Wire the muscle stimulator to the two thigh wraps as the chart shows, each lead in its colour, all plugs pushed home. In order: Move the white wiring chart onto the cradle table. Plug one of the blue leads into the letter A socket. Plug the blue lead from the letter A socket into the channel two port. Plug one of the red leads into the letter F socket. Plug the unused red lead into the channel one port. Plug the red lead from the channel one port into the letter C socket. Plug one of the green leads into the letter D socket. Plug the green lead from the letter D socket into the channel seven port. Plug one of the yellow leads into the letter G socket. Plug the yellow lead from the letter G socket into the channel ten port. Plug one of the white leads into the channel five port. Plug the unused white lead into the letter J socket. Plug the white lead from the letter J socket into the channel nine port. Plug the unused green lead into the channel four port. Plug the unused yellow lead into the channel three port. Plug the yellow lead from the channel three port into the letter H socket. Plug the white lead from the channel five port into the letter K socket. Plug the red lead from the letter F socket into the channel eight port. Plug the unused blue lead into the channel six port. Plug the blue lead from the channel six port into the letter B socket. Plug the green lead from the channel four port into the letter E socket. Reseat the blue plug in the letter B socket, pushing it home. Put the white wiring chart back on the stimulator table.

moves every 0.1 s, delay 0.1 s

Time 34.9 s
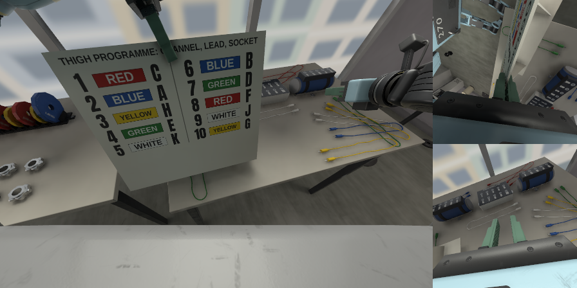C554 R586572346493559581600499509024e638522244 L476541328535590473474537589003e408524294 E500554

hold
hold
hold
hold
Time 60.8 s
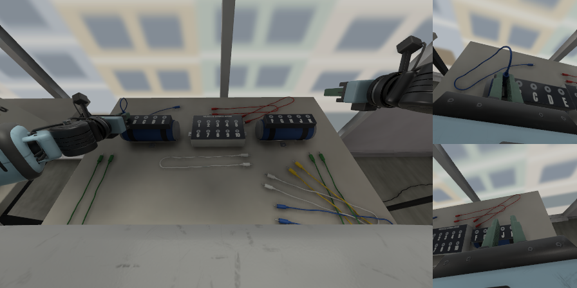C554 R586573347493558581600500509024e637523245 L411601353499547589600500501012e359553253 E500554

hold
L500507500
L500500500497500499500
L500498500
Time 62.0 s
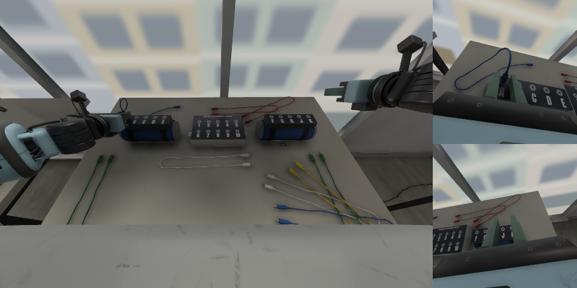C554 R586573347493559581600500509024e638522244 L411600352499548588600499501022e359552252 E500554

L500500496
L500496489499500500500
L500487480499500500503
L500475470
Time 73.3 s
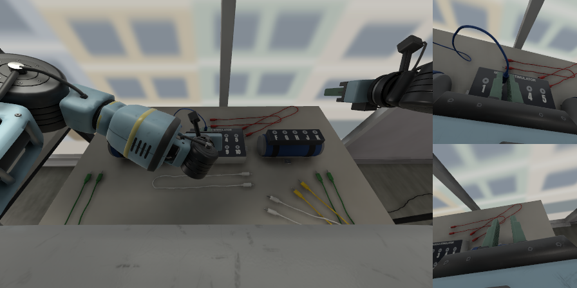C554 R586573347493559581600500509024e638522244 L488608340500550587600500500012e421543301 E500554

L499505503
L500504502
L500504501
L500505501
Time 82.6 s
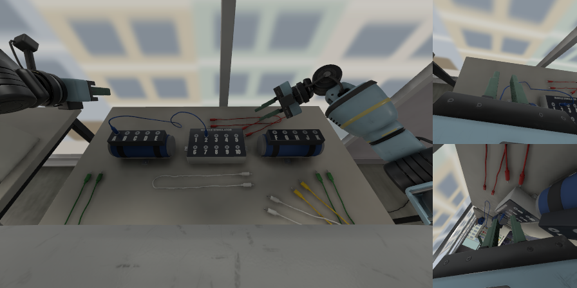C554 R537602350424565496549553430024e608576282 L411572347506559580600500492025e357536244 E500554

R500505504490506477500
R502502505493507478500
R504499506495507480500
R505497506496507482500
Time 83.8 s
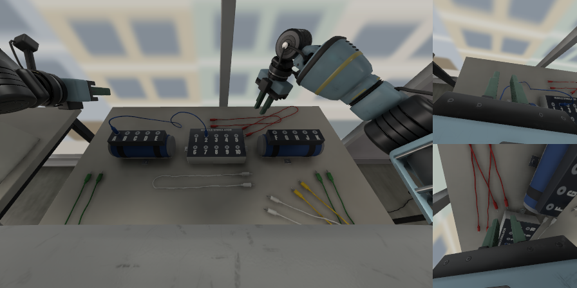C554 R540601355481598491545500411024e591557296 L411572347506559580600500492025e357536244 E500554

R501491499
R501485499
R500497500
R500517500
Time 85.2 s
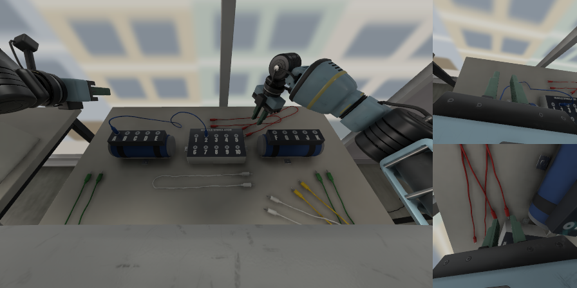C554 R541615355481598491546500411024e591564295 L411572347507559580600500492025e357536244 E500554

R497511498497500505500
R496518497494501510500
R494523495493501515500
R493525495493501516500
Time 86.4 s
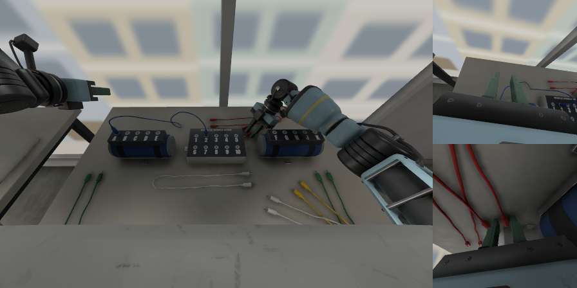C554 R536633352455586478544500410024e588576293 L411572347507559580600500492025e357536244 E500554

hold
hold
hold
hold
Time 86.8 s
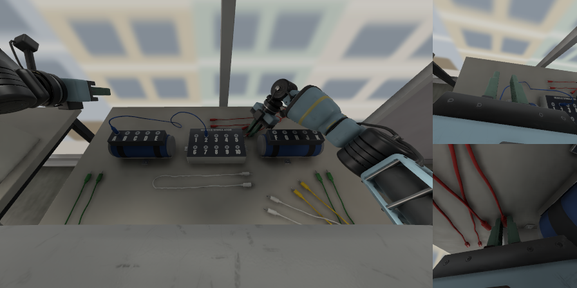C554 R536633351455587478544500410011e588576293 L411572347506559580600500492025e357536244 E500554

R501494501501500498500
R502483501502500495500
R505467502505500490500
R508456502507500485500
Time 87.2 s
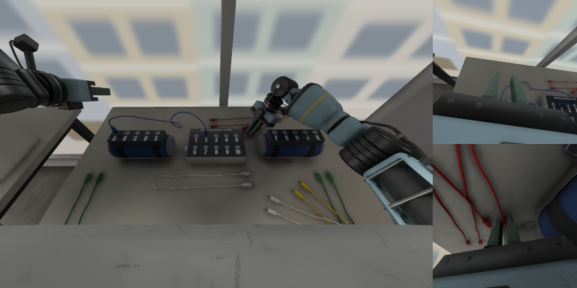C554 R536631352457588478544500410011e589574293 L411572347507559580600500492025e357536244 E500554

R509448502509499482500
R508445501510497481500e502468507
R508445500510494480500
R508446498511492479500
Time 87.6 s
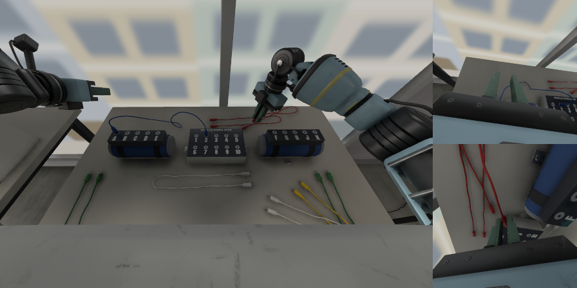C554 R540608353482598491546500411011e593562295 L411572347507559580600500492025e357536244 E500554

R508450494513490479500e501461503
R508454491514489479500e505454499
R509459488515488479500e508448494
R508464485516487479500e508447490
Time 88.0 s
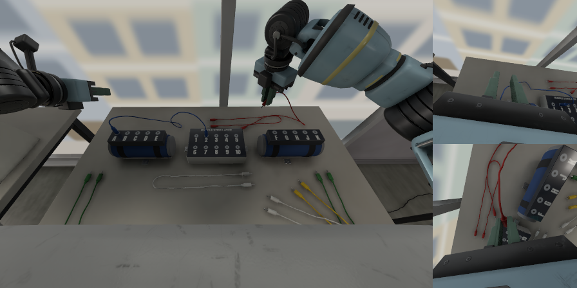C554 R543585351514598511559500419011e593544296 L411572347507559580600500492025e357536244 E500554

R509471480517487480500e510458487
R509479477519488481500e511466486
R510494474520488482500e511475487
R509507473520487483500e506482490
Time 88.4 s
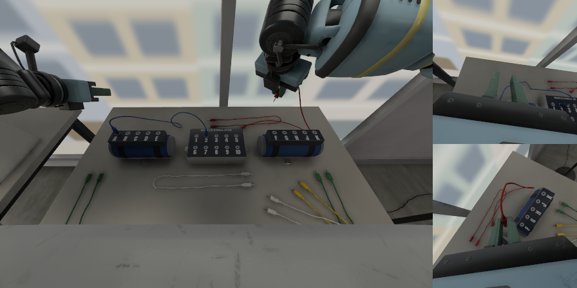C554 R547572343537583542574500433011e598525291 L411573347507559580600500492025e357536244 E500554

R506524480519488485500e498491498
R503540489517490487500e491507508
R500542496513492492500e488518512
R500539498507495496500 Le500499500
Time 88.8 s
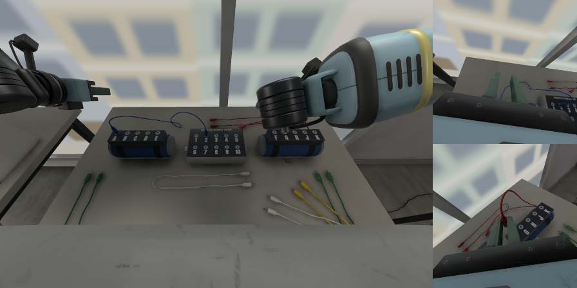C554 R550581335544556570585500447011e597521290 L411572347507559580600500492025e357536244 E500554

R500526499503498498500
R500517500
R500510500
hold
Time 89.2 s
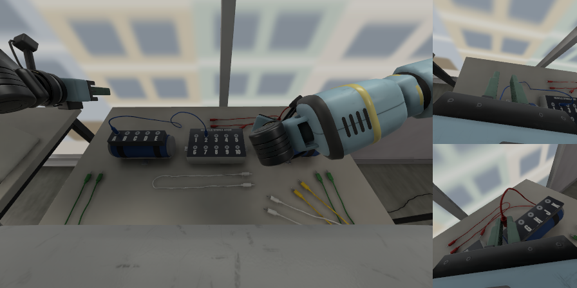C554 R550593334543550576587500451011e594528294 L411572346506559580600500492025e357536244 E500554

hold
hold
hold
hold
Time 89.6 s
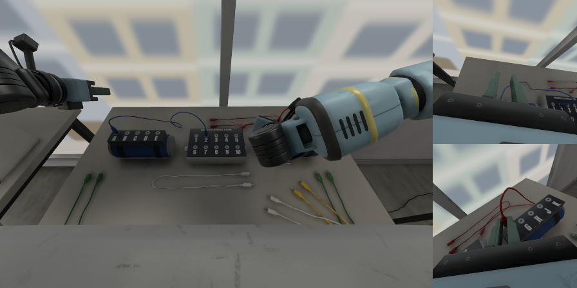C554 R550594334543550576587500451011e594529294 L411572347506559580600500492025e357536244 E500554

R501501499
R502503498
R503504498
R503504498
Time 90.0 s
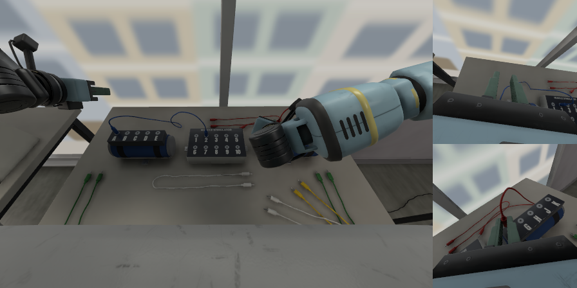C554 R550595333543550576587500451011e594529294 L411572347507559580600500492025e357536244 E500554

R502505499
R501505500
R501504501
R500504501
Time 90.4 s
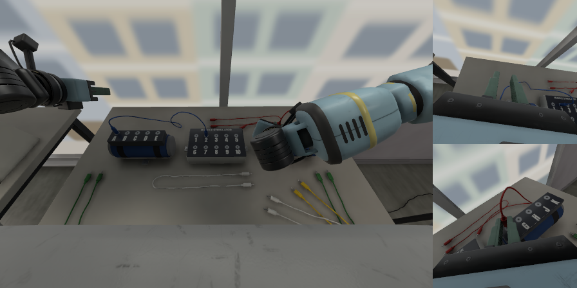C554 R551597333543550576587500451011e595531294 L411572346507559580600500492025e357536244 E500554

R500505501
R500505500
R500505500
R500505500
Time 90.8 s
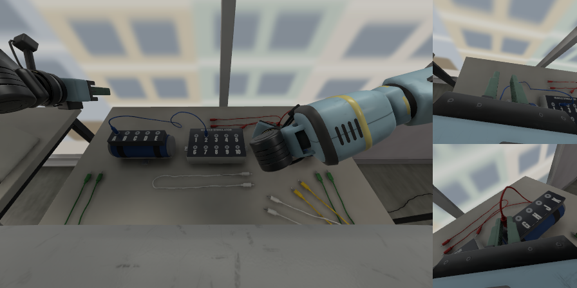C554 R551598333543550575587500451011e594532294 L411572347507559580600500492025e357536244 E500554

R500504500500500501500
hold
hold
hold
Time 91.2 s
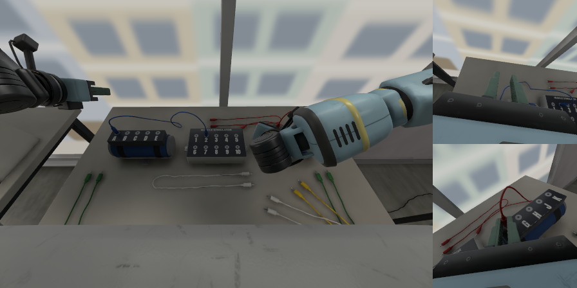C554 R551600333543549576587500451011e594533295 L411572347507559580600500492025e357536244 E500554

hold
hold
hold
hold
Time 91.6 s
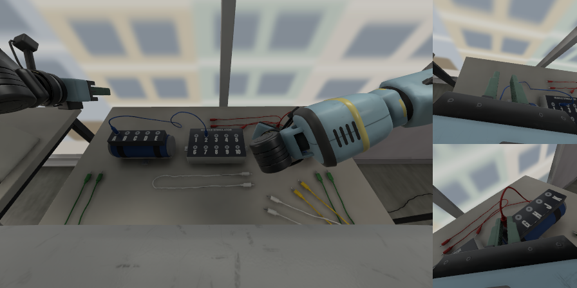C554 R551600333543549576587500451011e594533295 L411572347507559580600500492025e357536244 E500554

R500504501
R500507501
R500509501
R500511501
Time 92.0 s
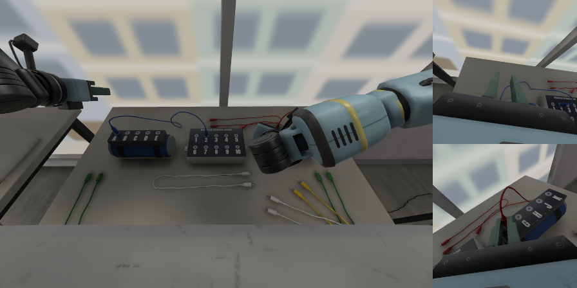C554 R551600334543549576587501451011e594533295 L411572347507559580600500492025e357536245 E500554

R500511500
hold
hold
hold
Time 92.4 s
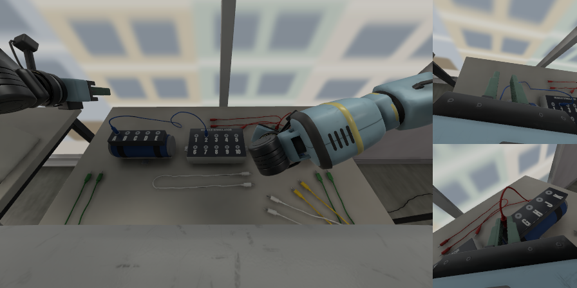C554 R551602333543548577587501451011e594535295 L411572347507559580600500492025e357536245 E500554

hold
R500502501
R500498500498500500500
hold
R500497500
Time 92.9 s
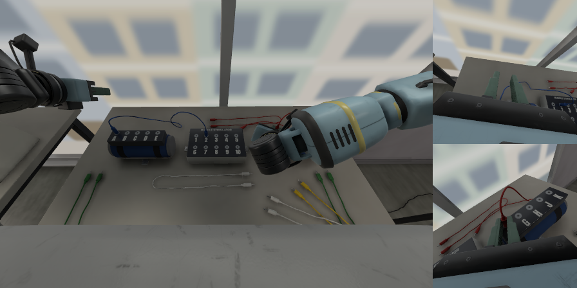C554 R551601333543549576587500451011e594534295 L411572346507559580600500492025e357536244 E500554

R500497500501500500500
hold
hold
R500497500501500500511
hold
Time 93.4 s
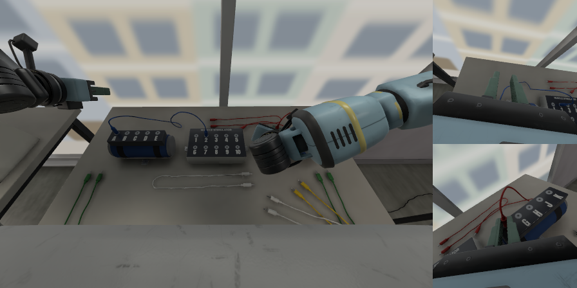C554 R551601333543550576587500451011e594534295 L411572346507559580600500492025e357536244 E500554

hold
hold
R498500496
R494496490
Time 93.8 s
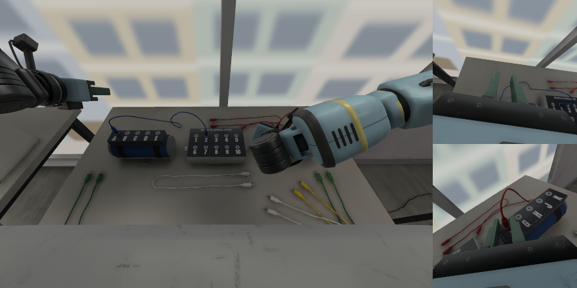C554 R551600333543549576587501451022e594534295 L411572347507559580600500492025e357536244 E500554

R488486483499501500503e490492503
R482472477497502501500e484477502
R480462484494505503500e479456496
R481458500490509506500e484450490
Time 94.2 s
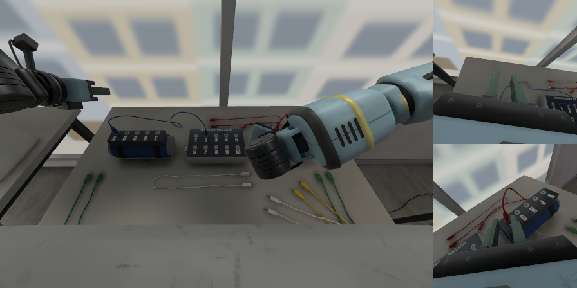C554 R548596328543550575587500450025e590529295 L411572346506559580600500492025e357535244 E500554

R479464516486513510500e486460489
R474473528485515513500e483478496
R470487533485515514500
R469495535485515515500
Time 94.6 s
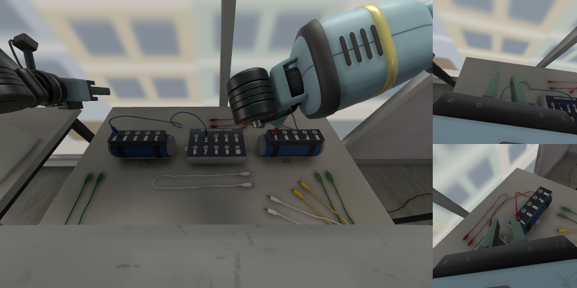C554 R537579332547569555576501435025e582513292 L411572347506559580600500492025e357536245 E500554

R469499535486516516500
R470502533488516516500
R470504532489515517500
R472508530491514517500
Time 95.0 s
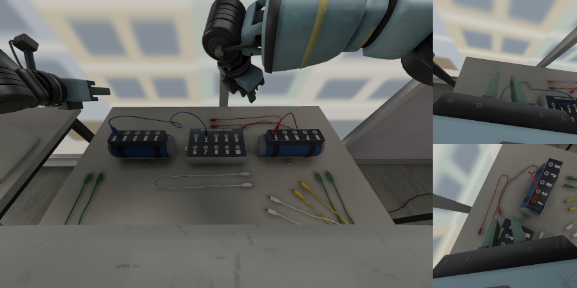C554 R523578347538588527558500418025e570519297 L411572346506559580600500492025e357536244 E500554

R474513529492514516500
R475522527493514517500
R476531525493514519500
R480541521494515519500
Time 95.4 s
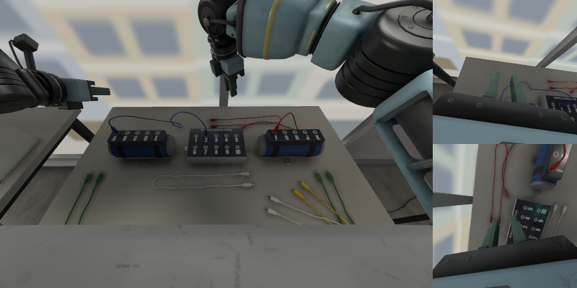C554 R511583359517598507539500408025e556530300 L411572346506559580600500492025e357536244 E500554

R485549515496515519500
R490550510497513517500 L500500500
R494547507498511514500
R496537504499508510500
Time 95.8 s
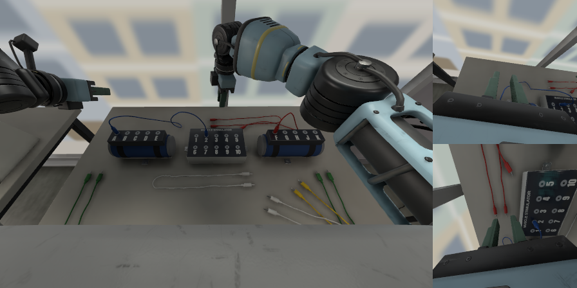C554 R503603365490599498518500402025e551545301 L411572346507559580600500492025e357536244 E500554

R498524502500505506500
R499512501500502503500
hold
hold
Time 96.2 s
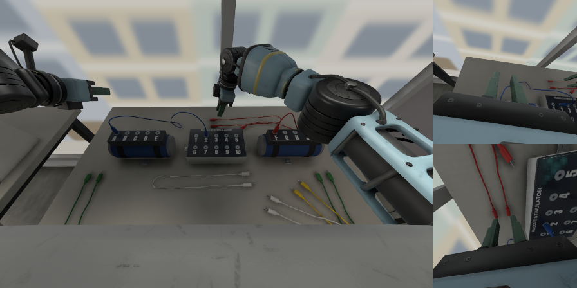C554 R502614366479598498509500400025e553552302 L411572347507559580600500492025e357536244 E500554

hold
hold
R499505499500500502500
R497512498500501506500
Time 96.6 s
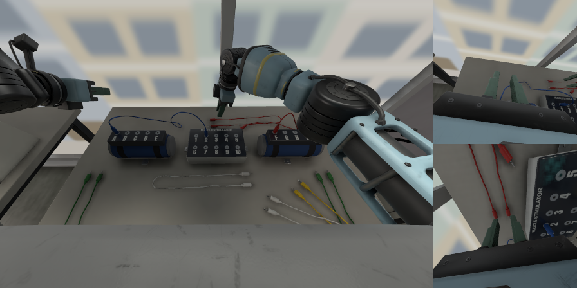C554 R502615366479598498509500400025e553552302 L411572347507559580600500492025e357536244 E500554

R494519497499501512500
R491524497498500516500
R491526497498500517500
R491525497499501515500
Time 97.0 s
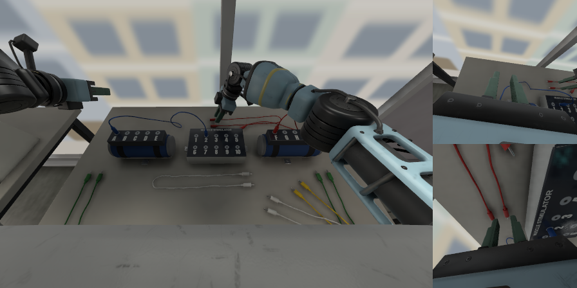C554 R499624365461592497508500400025e558559301 L411572346507559580600500492025e357536244 E500554

R493521498499500509500
R495517499500500504500
R496511500
R498507500500500500500
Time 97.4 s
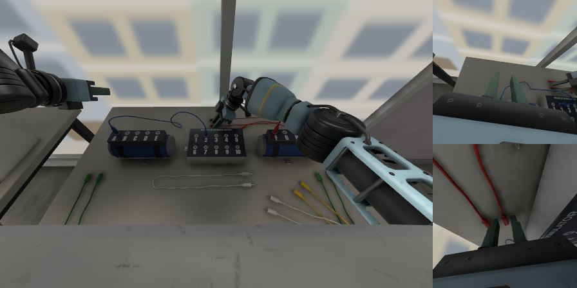C554 R496632364450587496508500400025e559567300 L411572346506559580600500492025e357536244 E500554

hold
hold
hold
R499503500500500500475
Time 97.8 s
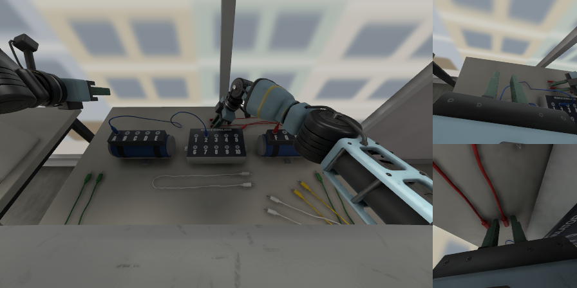C554 R496633364450587496508500400025e558568300 L411572347506559580600500492025e357536244 E500554

hold
hold
hold
R500503500
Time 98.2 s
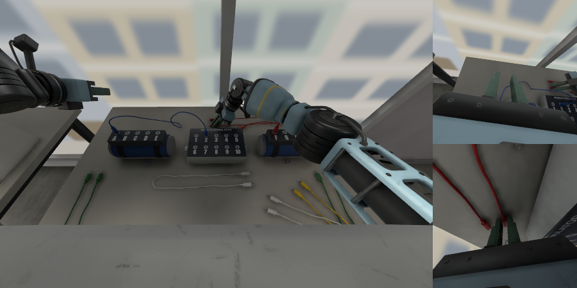C554 R496633364450586496508500400011e558568300 L411572347507559580600500492025e357536244 E500554

hold
hold
R501494500500500497500
R503484500501501494500
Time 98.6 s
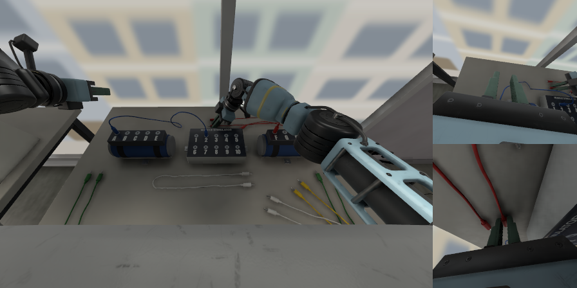C554 R496633364450587496508500400011e558568300 L411572347507559580600500492025e357536244 E500554

R506468501501501489500
R509457499501499483500
R508451498502496480500
R506452496502493479500
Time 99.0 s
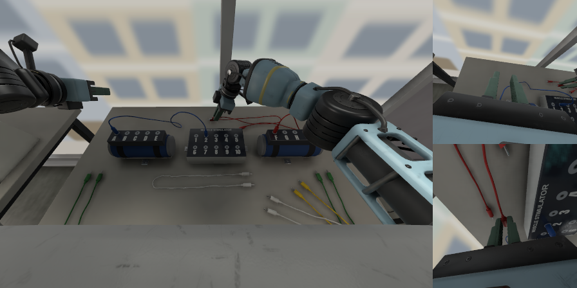C554 R499617364468595498509501400011e559558302 L411572347506559580600500492025e357536244 E500554

R503458493503487479500
R500466489504480480500
R497474487505476481500
R494480486507475482500
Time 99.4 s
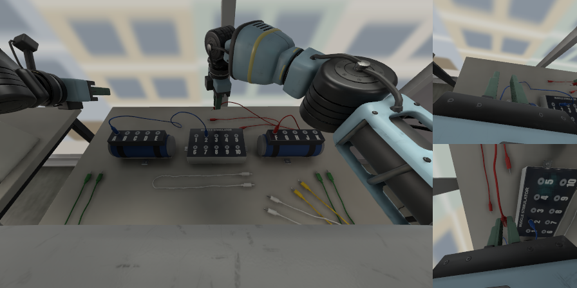C554 R500600361498600500532501405011e550543301 L411572347506559580600500492025e357536244 E500554

R492485485509474482500
R491488485511474483500
R490491485512473485500
R489494486513473486500
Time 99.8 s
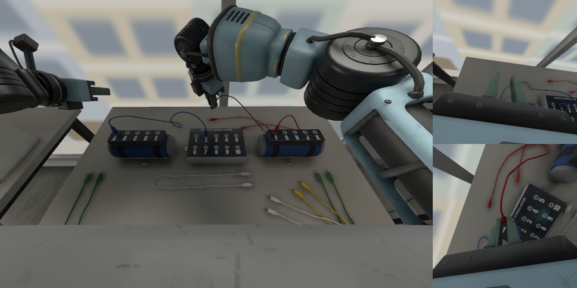C554 R496594355520596519567501426011e548535300 L411572347507559580600500492025e357536244 E500554

R488497486515473488500
R486498485516473490500
R485499484517473492500
R484500484517472493500
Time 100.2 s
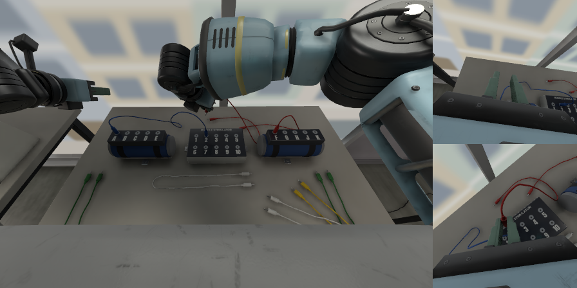C554 R490592348521584550592501460011e550528299 L411572347507559580600500492025e357536244 E500554

R483503484518473495500
R482506485518473497500
R483513487519473499500
R486520490518475501500
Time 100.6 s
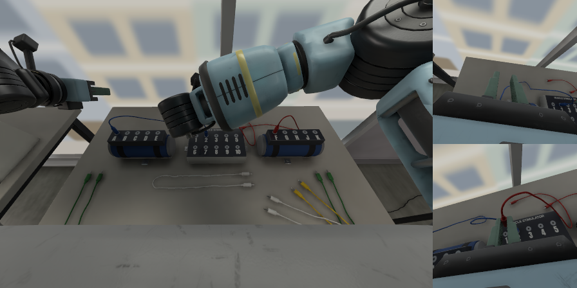C554 R483593342499565576600500501011e552524298 L411572347507559580600500492025e357536244 E500554

R491527493512481502500
R495530497507488501500e499519504
R498524500
R499515500501499500500
